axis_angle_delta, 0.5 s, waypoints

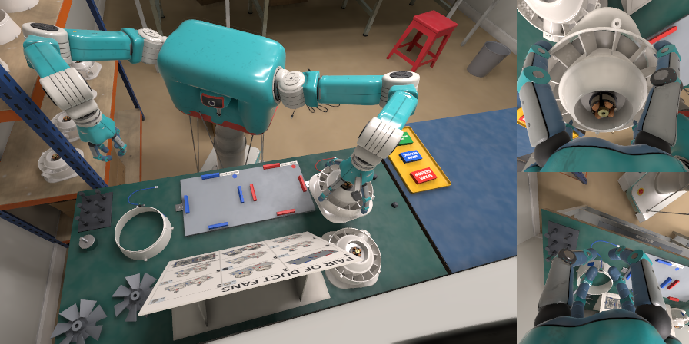R 496 -130 177, -1 0 -100, -12 99 1, 28, tips 0 -21 123, 20 0 123, 0 21 123, -20 0 123. L 356 510 154, 1 0 -100, 74 -68 0, 126, tips 0 81 117, 81 0 117, 0 -81 117, -81 0 117. Base. Camera 778 358 764, -53 -13 -84, -33 94 6

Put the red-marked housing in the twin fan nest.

right position: 0.0 0.0 0.0; thumb: 0.0 0.0 0.0; index: 0.1 0.0 0.0; middle: 0.0 0.1 0.0; ring: -0.1 0.0 0.0
left position: 0.0 -12.9 0.5; rotation: -0.80 0.14 -0.58 0.3; thumb: 0.0 -2.5 0.8; index: -3.5 0.0 0.9; middle: 0.0 3.5 0.9; ring: 3.4 0.0 0.9
base: 0.0 0.0 0.0
